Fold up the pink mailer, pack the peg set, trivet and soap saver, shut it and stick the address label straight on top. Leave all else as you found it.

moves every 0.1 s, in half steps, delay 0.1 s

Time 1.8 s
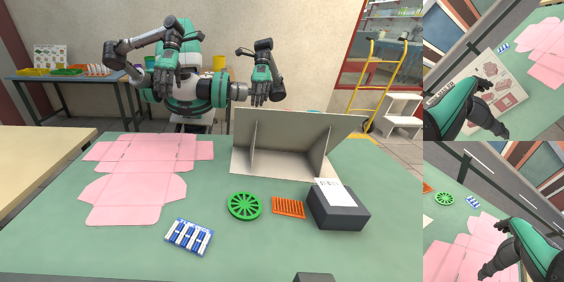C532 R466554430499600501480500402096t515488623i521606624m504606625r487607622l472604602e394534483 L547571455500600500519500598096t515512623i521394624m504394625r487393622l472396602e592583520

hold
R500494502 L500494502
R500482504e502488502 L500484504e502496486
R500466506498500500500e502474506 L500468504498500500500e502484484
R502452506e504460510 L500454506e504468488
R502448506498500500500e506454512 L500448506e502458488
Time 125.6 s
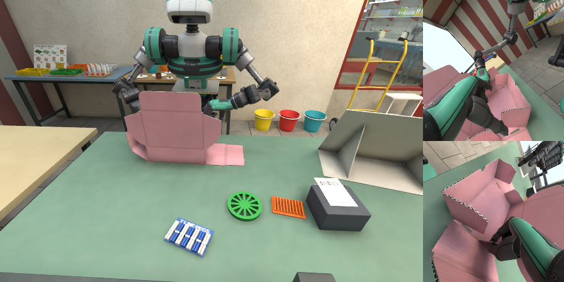C532 R436617433484593466598512487000t515540624i516553625m506545562r490543556l478542551e378582521 L496594450456590504589544490064t515507625i515399625m506456575r490460566l479460559e577580514

Lt518490502i501493498m500500505r500500501
Lt547463495i505477490m498492529r500500517l500501506
Lt557435478i508467481m497449550r496473548l496493530
Lt535418459i510466474m498405529r493421545l487458544
Lt495425455i507480482m500407497r493403513l479425522
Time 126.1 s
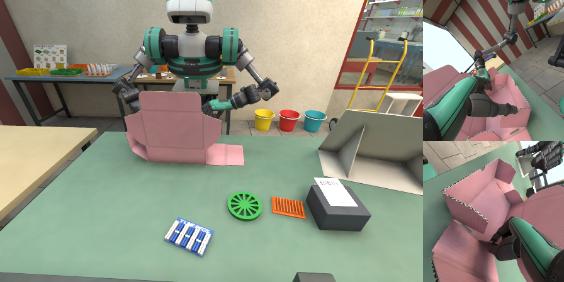C532 R436617433484593466598512487000t515540624i516553625m506545562r490543556l478542551e378582521 L496594450456590504589544491046t563472619i520377615m504444610r490458591l481461571e577580514

Lt478453471i503492492m502447479r497428482l486428494
Lt485482489i501498497m501484488l496463485
Lt490494498m501492492r500490490l501488490
L500508500l501495495
L500542500502500502500m500497496
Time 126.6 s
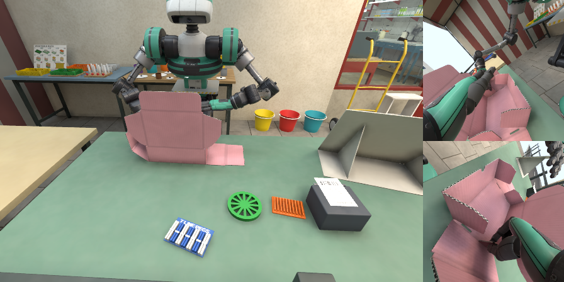C532 R436617433484593466598512487000t515540624i516553625m506545562r490543556l478542551e378582521 L496594450456590504589544490029t560398575i526357597m504350606r483357599l460381589e577580514

L498582500t501500500l500498498
L498606498502500504500t501500500
L498604498t501500500
L500578500500500502500
L500548500
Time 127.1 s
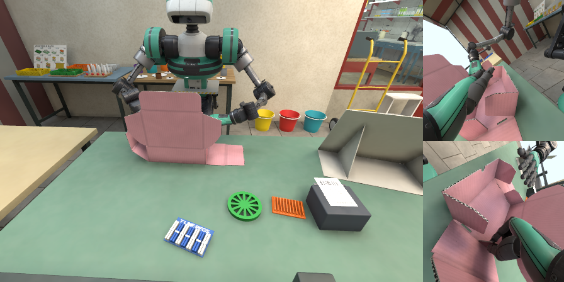C532 R436617433484593466598512487000t515540624i516553625m506545562r490543556l478542551e378582521 L495613450454589506588546491029t557397574i527357597m504347602r483356597l460377585e573585517

L500530500t499500500
L500526500t498499500
L499518494508500499500
L499510486514500499500t499500501
L498508474516500497500
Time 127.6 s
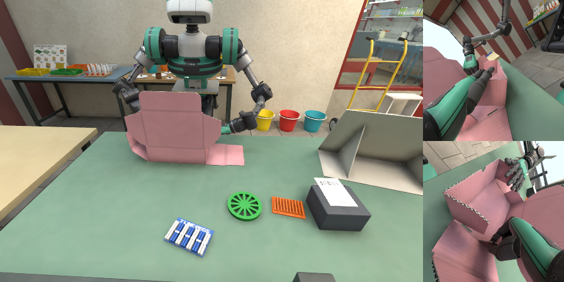C532 R436617433484593466598512487000t515540624i516553625m506545562r490543556l478542551e378582521 L495622450454588507588547492029t557396573i527357597m504347602r483356597l460377585e571587517

L495508466512500497500
L493512465508500497500
L493514467506500499500t499501502
L491516471506500499500t498501502
L490516477t497500502
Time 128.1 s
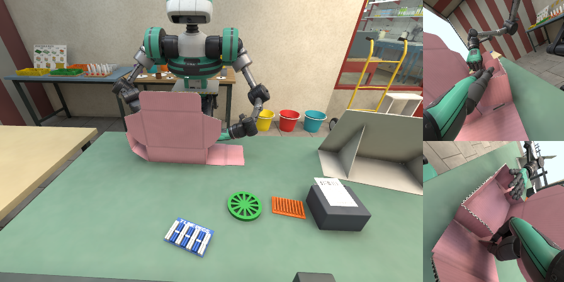C532 R436617433484593466598512487000t515540624i516553625m506545562r490543556l478542551e378582521 L494623443455588516588547496029t557396574i527357597m504347602r483356597l460377585e564587508

L489516487502500498500
L491516495t498500501
Lt500501501
hold
Lt500501501
